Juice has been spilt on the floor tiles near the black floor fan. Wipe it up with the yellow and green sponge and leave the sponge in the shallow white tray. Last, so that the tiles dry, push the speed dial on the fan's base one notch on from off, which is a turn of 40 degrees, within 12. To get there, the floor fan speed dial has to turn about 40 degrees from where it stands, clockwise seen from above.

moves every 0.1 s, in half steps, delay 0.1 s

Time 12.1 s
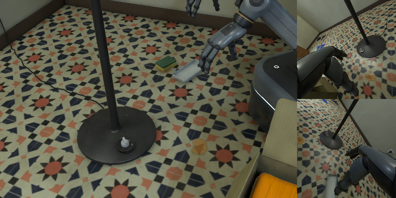C540 R551660584499600500406500467096t517487622i529606624m506607625r482607621e659595614 L549657482500600500594500534096t517513622i529394623m506393625r482393621e637652447

hold
R500504500 L500504500
R500516500e500518500 L500516500e500518500
R500534500e500534500 L500534500e498536500
R500546500e500546500 L500546500e500546500
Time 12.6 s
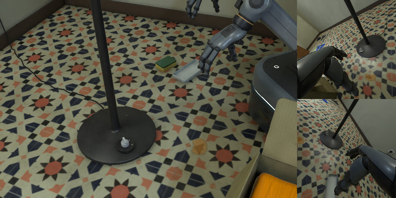C540 R551663584499600500406500467096t517487622i529606624m506607625r482607621e659597614 L549659482500600500594500534096t517513622i529394623m506393625r482393621e638653447

R500554500e500548498 L500552500e504544499
R500550500e500546498 L500552500e506542499
R500542500e500540500 L500542500e502540500
R500536500e500538500 L500538500e500540500
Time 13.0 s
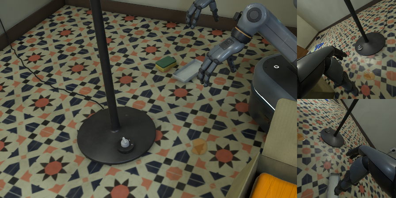C540 R551674584499600500406499467096t517487622i529606624m506607625r482607621e659607614 L549670482500600500594500534096t517513622i529394623m506393625r482393621e638663447

R500540500e500540500 L500540500e500540500
R500540500e500540500 L500538500e500540500
R500530500e502536500 L500528500e494538501
Re502522501 L500514500e492526502
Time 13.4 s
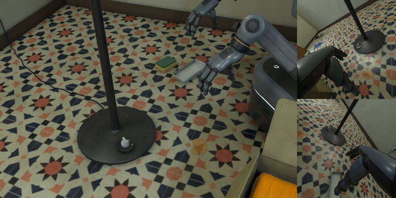C540 R551682584499600500406500467096t517487622i529606624m506607625r482607621e659615614 L549678482500600500594500534096t517513622i529394623m506393625r482393621e638671447

hold
hold
hold
hold
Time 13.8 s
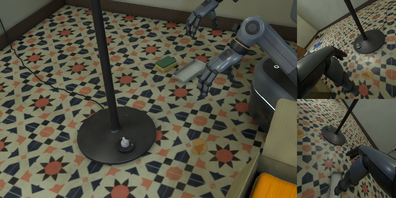C540 R551683584499600500406500467096t517487622i529606623m506607625r482607621e659618614 L549679482500600500594500534096t517513622i529394623m506393625r482393621e637675447

R488514509502510501500e498536490 L509490479
R474528521504520501500t500501500r500499500e493574479 L518476457
R462536530504528501500t500505501i500497501m500499500e486602466 L525466439
R456542533506534501500t500501500i500499500m500498500r500499500e477602462 L529462430
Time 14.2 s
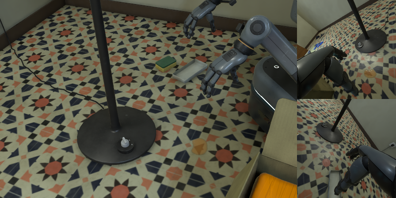C540 R547687587499600502403500476096t517488622i529606624m506607625r482606621e658626612 L551676476500600500594500534096t517513622i529394623m506393625r482393621e639675445

R454546533506536501500i500499500r500499500 L531460425e514500456
R455546535506536501500t500499500r500499500 L533458422e507496443
R453544536508536500500m500499500 L531458425e507496453
R453544538508536500500i500499501m500499500r500499500 L529460430
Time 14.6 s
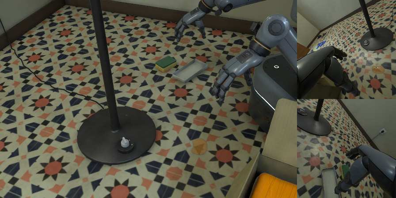C540 R538697594500600506400500503096t517489622i529604624m506605625r482605621e652644605 L558667460500600500594500534096t517513622i529394623m506393625r482393621e642675436

R453544538508536500500m500499500 L523468443
R453546536508536500500t500501501m500499500r500499500 L517478459
R453544536508536500500m500499500 L509490477
R453544538506538499500i500499500m500498500r500499500
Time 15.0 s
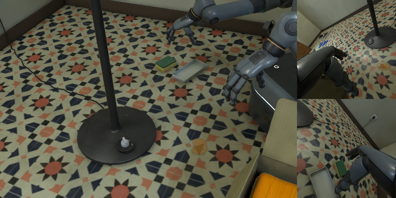C540 R528707602503599510404500529096t517489623i529603624m506604625r482604621e641656600 L563661449500600500594500534096t517513622i529394623m506393625r482393621e644675432

R453544538506538499500r500499500
R453544538508536498500i500499500m500499500r500499500
R454544540508536498500t500501500m500499500r500499500
R454546540505536497500i500499500r500499500
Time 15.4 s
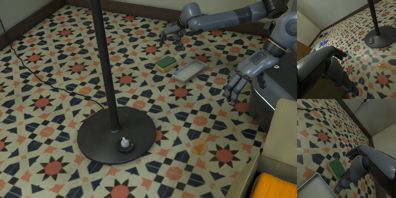C540 R518716610509599513416500554095t517491623i529602624m506603625r482603621e627664593 L563661449500600500594500534096t517513622i529394623m506393625r482393621e645675432

R454544540505536497500t500505502i500497501m500498500r500499500
R455542537505534497500t500502501i500499500m500499500r500499500
R462534532505528497500t500502501i500498500m500499500
R473524525504522499500t500505501i500496501m500498500
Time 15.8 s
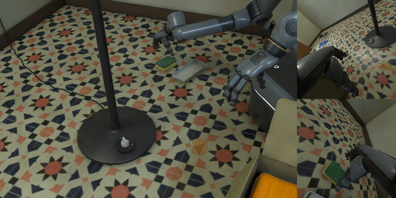C540 R508726617515598512433501574090t517494624i528600625m506601624r483602621e609667586 L563661449500600500594500534096t517513622i529394623m506393625r482393621e645675432

R487512515t500498500i500501500m500500501
Rm500501500
Rm500501500
hold
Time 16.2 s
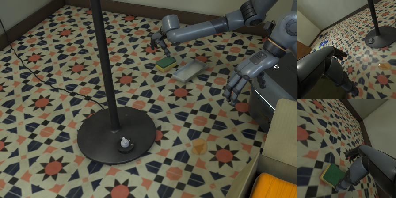C540 R506728620516598513438500579090t517493624i528600625m506601625r483601621e602667584 L563661449500600500594500534096t517513622i529394623m506393625r482393621e645675432

R500504500500502500500t500502500i500498500m500498500r500497500
R509526502500504500500t500504501i500499500m500499500
R515550505500506500500t500509502i500497501m500498500r500496500
R518568506500506500500t500501500i500499500m500501500
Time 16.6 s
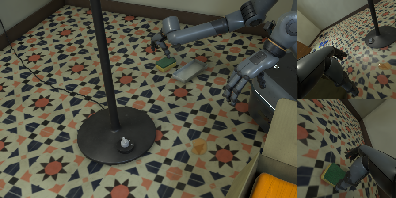C540 R507732620517598512440500580088t517495624i528599625m506600625r483599621e602667583 L563661449500600500594500534096t517513622i529394623m506393625r482393621e645675432

R514568505500504500500t500502500i500498500m500499500r500498500
R510562506t500497499i500501499m500498500
R505548503t500499500i500501500m500499500r500499500
R505526503t500504500i500498500m500498500
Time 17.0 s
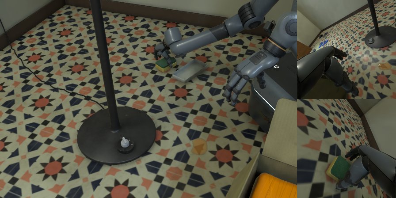C540 R510746621517598512442501581084t517497624i528598625m506599625r483597621e600668580 L563661449500600500594500534096t517513622i529394623m506393625r482393621e645675432

R502508501t500499500i500499500m500500499
R500500500t500503500i500498500m500499500
Rt500499499m500498500r500498500
Rt500506500i499494500m500492501r501492500
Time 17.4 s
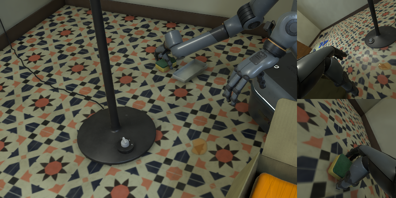C540 R510748621517598512442500581082t517499624i528596625m506598624r483596621e599668580 L563661449500600500594500534096t517513622i529394623m506393625r482393621e645675432

Rt500510499i499489499m500488500r501488500
Rt500511500i499490500m500488500r501488500
Rt500510500i499489500m500488500r501488500
Rt499511500i499488500m500488500r501490500
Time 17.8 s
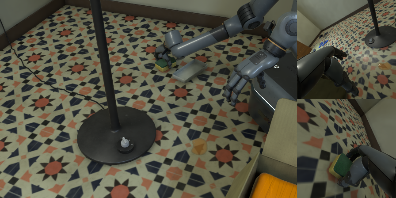C540 R510748621517598512442500581061t517508624i527586625m506586625r484584621e599668580 L563661449500600500594500534096t517513622i529394623m506393625r482393621e645675432

Rt499503500i500498500m500500499r500497500
Rt500508499i500497499m500500499r500498500
R500496500t501512499i500495499m500499499r500497500
R498470499e509498512
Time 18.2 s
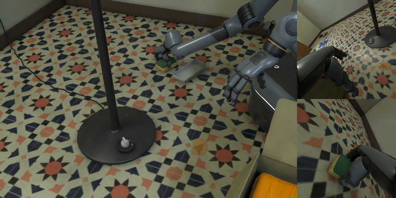C540 R510748621517598512442500581054t517511624i527581624m506582624r485579621e599668580 L563661449500600500594500534096t517513622i529394623m506393625r482393621e645675432

R493442496t500511499i500494500m500496500e517496519
R492428494t500510499i500494500m500496500r500496500
R493430496t500510499m500496500
R496454499t500510499i500494500m500496500r500496500
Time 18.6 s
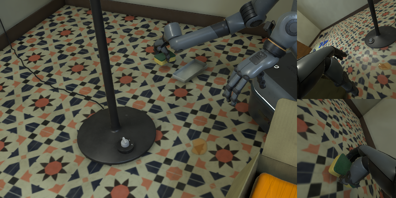C540 R509736620517598512442500581046t517516623i526578625m506579624r485577621e602667582 L563661449500600500594500534096t517513622i529394623m506393625r482393621e645675432

Rt500510499m500496500r500496499
Rt500510499i500494500r500496499
R500500498t500511499i500494499m500496499r500496500
Ri499493499m500496499r500496500
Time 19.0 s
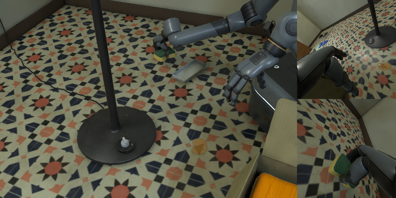C540 R508732620517598512442500581042t517518624i526576625m506577625r485574621e603667583 L563661449500600500594500534096t517513622i529394623m506393625r482393621e645675432

Rt500511498r500495500e500486525
Rm500496499e499472548
Ri500494499m500496500e496464554
Re494462553
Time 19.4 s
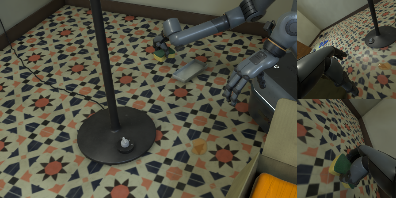C540 R508732620517598512442500581038t518520623i526574625m506575624r485572622e603664588 L563661449500600500594500534096t517513622i529394623m506393625r482393621e645675432

Rt500510499e489458550
Ri500494499m500497499r500497499e486454546
R504500483500498500500r500496499e493466532 L500498500
R509500453500492500500t500511498i499494499m500496499
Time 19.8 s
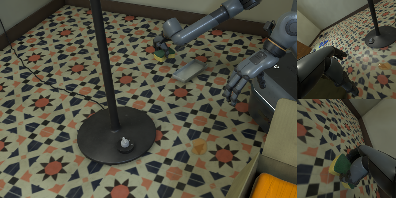C540 R508732620517598513441500581037t518520624i526573624m506574624r485571621e601655599 L563661449500600500594500534096t517513622i529394623m506393625r482393621e645675432

R513502423500488500500
R514500404500484498500
R514500394500482498500i499494499
R515500392498482500500r500497500e507514488
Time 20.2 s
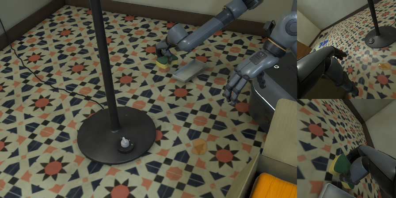C540 R511732602516598514434500575036t518521623i526573624m506573624r485571621e603655600 L563661449500600500594500534096t517513622i529394623m506393625r482393621e644675432

R515502392498482500500e503514487
R516502393500484500500e500516482
R516502393500484500500
R516500393500482498500
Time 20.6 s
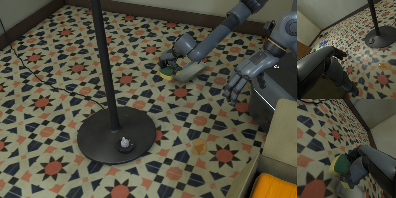C540 R514732579513598516425499566035t518521623i526573624m506573624r485570622e604659596 L563661449500600500594500534096t517513622i529394623m506393625r482393621e644675432

R515500392500482498500
R515500392498482500500
R516502393498482500500e486518468
R516502393500482500500e482516465
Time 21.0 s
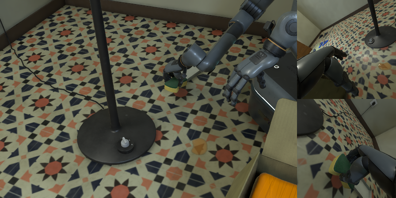C540 R518732556511598517417500555035t518521623i526572624m506573624r485570622e603664590 L563661449500600500594500534096t517513622i529394623m506393625r482393621e644675432

R516502393500482500500e482518457
R516500393500482498500e483518453
R516500393500482498500e482518451
R515500392498484500500e482516449
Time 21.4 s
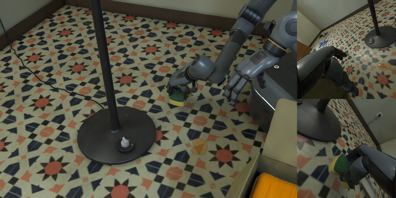C540 R521732533509598519410500543035t518521623i526572624m506573624r485570622e600667581 L563661449500600500594500534096t517513622i529394623m506393625r482393621e644675432

R515502392498484500500e469508454
R516500393500482500500e460500454
R516500395500482500500e459498450
R516500393498482499500e466500442
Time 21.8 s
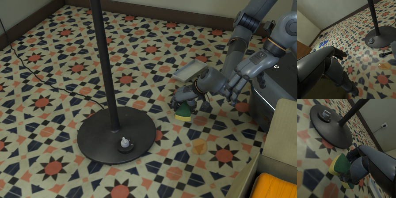C540 R525733509506598520405500531035t518521623i526572624m506573624r485570622e593669570 L563660449500600500594500534096t517513622i529394623m506393625r482393621e644675432

R515510398498484499500e469498439
R513520408500486500500e475498438
R511534432500488500500e480496449
R507548459498492500500e483494465
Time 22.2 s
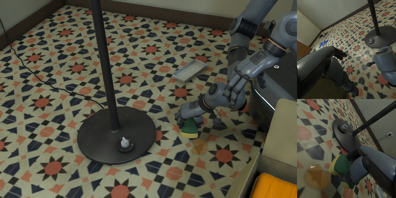C540 R528736489504598521402500520035t518521623i526572624m506573624r485570622e587669557 L563661449500600500594500534096t517513622i529394623m506393625r482393621e644675432

R502554483e488494476
R501550496e490496484
R500534502e492498492
R499514502
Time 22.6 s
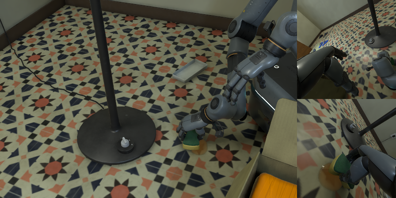C540 R529746485504598521402500518035t518521623i526572624m506573624r485570622e584668550 L563661449500600500594500534096t517513622i529394623m506393625r482393621e644675432

hold
hold
R504500501
R516502498
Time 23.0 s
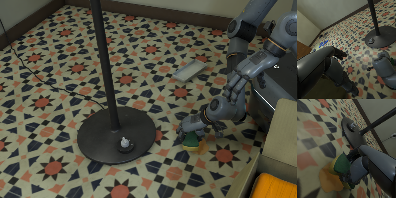C540 R529747485504598520402500518035t518521623i526572624m506573624r485570622e583668550 L563661449500600500594500534096t517513622i529394623m506393625r482393621e644675432

R528502495e499498502
R535502492e491494504
R537502493e491496504
R539502493e494498501
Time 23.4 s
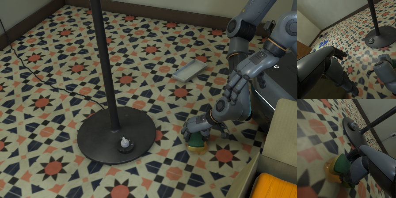C540 R535748484503598520402500518035t518521623i526572624m506573624r485570622e583667551 L563661449500600500594500534096t517513622i529394623m506393625r482393621e645675432

R539502491e492496500
R537502489r500497499e491496496
R500500500e500500500
hold
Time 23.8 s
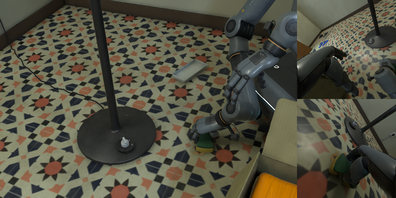C540 R542748482503598520402500518035t517521623i526572624m506573624r485570621e581666551 L563661449500600500594500534096t517513622i529394623m506393625r482393621e644675432

hold
hold
hold
hold
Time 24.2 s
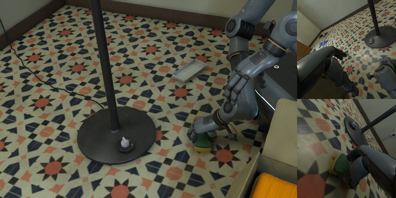C540 R540748483504598520402500518035t517521623i526572624m506573624r485570621e582667551 L563661449500600500594500534096t517513622i529394623m506393625r482393621e644675432

Re485490499
Re463476499
Re449466494
Re446460490
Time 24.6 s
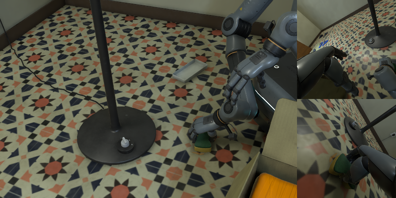C540 R540748483503598520402500518035t517521623i526572624m506573624r485570621e578664551 L563661449500600500594500534096t517513622i529394623m506393625r482393621e645675432

R500500500500500500500e449456485
R498500500e452456480
Re458460479
R499500502
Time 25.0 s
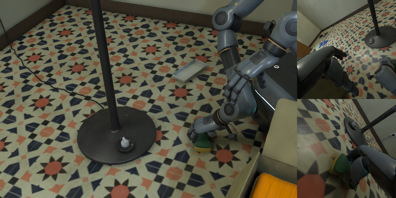C540 R540748483503598520402499518035t517521623i526572624m506572624r485570621e567655548 L563661449500600500594500534096t517513622i529394623m506393625r482393621e645675432

hold
hold
hold
R507500496
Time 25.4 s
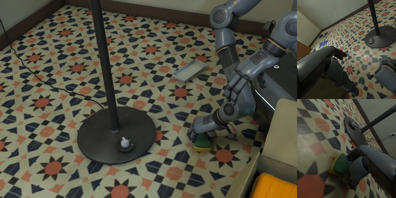C540 R540748483503598520402500518035t518521623i526572624m506572624r485570621e564653547 L563661449500600500594500534096t517513622i529394623m506393625r482393621e644675432

R519502493
R525504486
R519502475r500498499
R508502465
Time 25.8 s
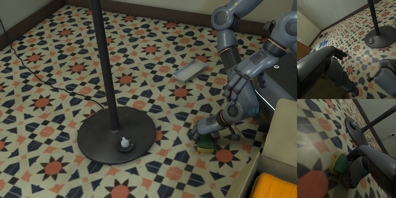C540 R543748481503598520402500518035t517521623i526572624m506573624r485570621e566654546 L563661449500600500594500534096t517513622i529394623m506393625r482393621e644675432

R499502461
R488502466r500499500
R476502475
R466500487
